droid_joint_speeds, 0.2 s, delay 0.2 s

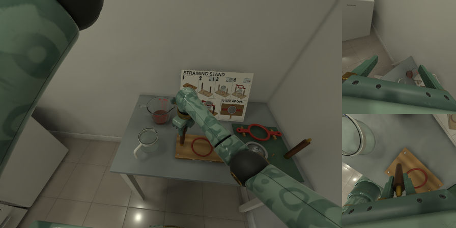R joints 49 -8 -38 60 66 -125 -152, 515 -12 146, 0 0 -100, 81 -59 0, 24. L joints 122 -23 64 138 49 125 -108, 310 456 572, 68 28 -68, 64 -67 37, 110. Torso joints 407. Base. Head 6 47. Camera 123 8 683, 68 7 -73, 10 -100 0

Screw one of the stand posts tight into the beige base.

[0.00, -0.01, 0.01, 0.04, 0.03, -0.07, 0.05, 0.87, -0.01, 0.00, 0.00, -0.01, 0.01, 0.00, 0.01, 0.00, 0.000, 0.000, 0.000, 0.00, 0.00, 0.00]
